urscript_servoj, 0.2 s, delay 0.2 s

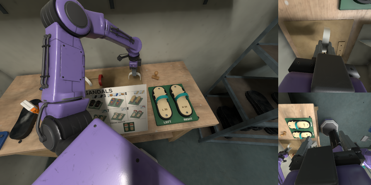R joints 156 50 57 97 80 136 -151, 420 -259 449, 0 0 -100, -62 -78 0, 94. L joints 138 28 5 91 -16 -58 -39, 535 367 124, 0 0 -100, -87 -50 0, 19. Torso joints 825. Base. Head 34 55. Camera 110 41 650, 47 32 -82, 56 -83 0
servoj([2.7201, 0.8685, 0.9990, 1.6915, 1.4007, 2.3738, -2.6408]) # right
rq_move(0) # right
servoj([2.4023, 0.4848, 0.0833, 1.5833, -0.2874, -1.0122, -0.6735]) # left
rq_move(203) # left
set_torso([0.825])
set_base([0.000, 0.000, 0.0000])
set_head([0.5938, 0.9647])

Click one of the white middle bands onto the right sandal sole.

servoj([2.3319, 0.2528, 0.2096, 1.5413, -0.1673, -1.0042, -0.4522]) # left
rq_move(254) # left
set_base([0.000, 0.000, -0.0002])
set_head([0.5929, 0.9635])
